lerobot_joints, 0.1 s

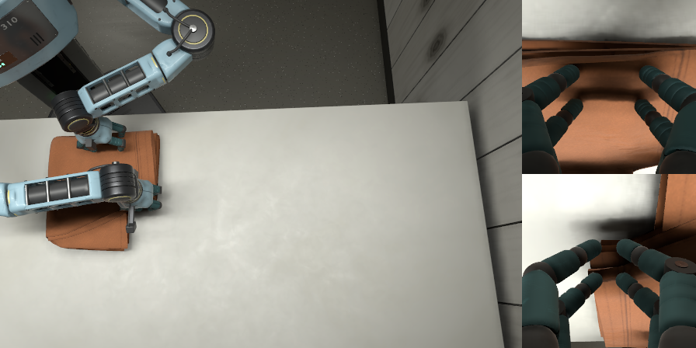R joints 79 6 -87 70 -101 88 8, 501 25 68, 0 -1 -100, -56 -83 1, 13, tips 18 -14 131, 19 15 131, -19 15 131, -19 -15 131. L joints 76 27 -92 124 -105 90 153, 314 29 67, 0 0 -100, 56 83 0, 52, tips 19 34 131, 19 -34 131, -19 -34 131, -19 34 131. Torso joints 648. Base. Camera 820 158 1188, -18 12 -98, 59 81 0
{"right_j1.pos": 79.1, "right_j2.pos": 5.6, "right_j3.pos": -87.1, "right_j4.pos": 69.8, "right_j5.pos": -101.0, "right_j6.pos": 88.4, "right_j7.pos": 8.2, "right_grip.pos": 11, "right_thumb_x.pos": 18.5, "right_thumb_y.pos": -14.1, "right_thumb_z.pos": 130.7, "right_index_x.pos": 18.6, "right_index_y.pos": 14.6, "right_index_z.pos": 130.7, "right_middle_x.pos": -18.6, "right_middle_y.pos": 14.5, "right_middle_z.pos": 130.7, "right_ring_x.pos": -18.6, "right_ring_y.pos": -14.6, "right_ring_z.pos": 131.2, "left_j1.pos": 76.2, "left_j2.pos": 26.8, "left_j3.pos": -91.6, "left_j4.pos": 123.6, "left_j5.pos": -104.8, "left_j6.pos": 90.3, "left_j7.pos": 152.9, "left_grip.pos": 47, "left_thumb_x.pos": 18.6, "left_thumb_y.pos": 34.4, "left_thumb_z.pos": 130.9, "left_index_x.pos": 18.6, "left_index_y.pos": -34.0, "left_index_z.pos": 130.8, "left_middle_x.pos": -18.6, "left_middle_y.pos": -34.4, "left_middle_z.pos": 130.9, "left_ring_x.pos": -18.6, "left_ring_y.pos": 34.3, "left_ring_z.pos": 130.9, "t1.pos": 648.3, "forward.pos": 0.0, "left.pos": 0.0, "turn_left.pos": 0.0}

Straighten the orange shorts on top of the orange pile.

{"right_j1.pos": 78.1, "right_j2.pos": 5.4, "right_j3.pos": -87.8, "right_j4.pos": 69.1, "right_j5.pos": -101.6, "right_j6.pos": 87.2, "right_j7.pos": 7.9, "right_grip.pos": 11, "right_thumb_x.pos": 18.4, "right_thumb_y.pos": -14.2, "right_thumb_z.pos": 130.7, "right_index_x.pos": 18.6, "right_index_y.pos": 14.7, "right_index_z.pos": 131.1, "right_middle_x.pos": -18.6, "right_middle_y.pos": 15.4, "right_middle_z.pos": 131.6, "right_ring_x.pos": -18.6, "right_ring_y.pos": -15.1, "right_ring_z.pos": 131.2, "left_j1.pos": 75.3, "left_j2.pos": 26.8, "left_j3.pos": -92.6, "left_j4.pos": 123.0, "left_j5.pos": -106.2, "left_j6.pos": 89.4, "left_j7.pos": 152.6, "left_grip.pos": 47, "left_thumb_x.pos": 18.6, "left_thumb_y.pos": 35.1, "left_thumb_z.pos": 130.8, "left_index_x.pos": 18.6, "left_index_y.pos": -33.9, "left_index_z.pos": 130.7, "left_middle_x.pos": -18.6, "left_middle_y.pos": -34.7, "left_middle_z.pos": 131.0, "left_ring_x.pos": -18.6, "left_ring_y.pos": 34.4, "left_ring_z.pos": 130.7, "t1.pos": 648.3, "forward.pos": -0.1, "left.pos": -0.1, "turn_left.pos": 0.0}
